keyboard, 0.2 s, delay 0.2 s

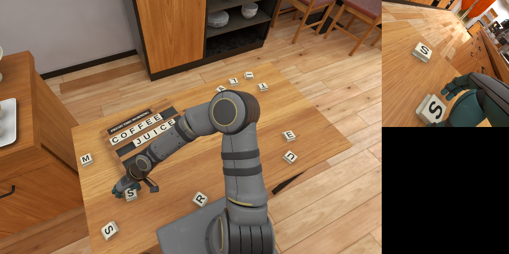R -220 764 217, 0 100 0, -95 0 -32, 50, tips 13 8 104, 20 71 105, 5 71 105. Base. Camera 794, 0 84 55, 100 0 0

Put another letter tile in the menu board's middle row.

> f1 x14 thumb 0 2 0 index 0 -3 0 middle 0 -3 0
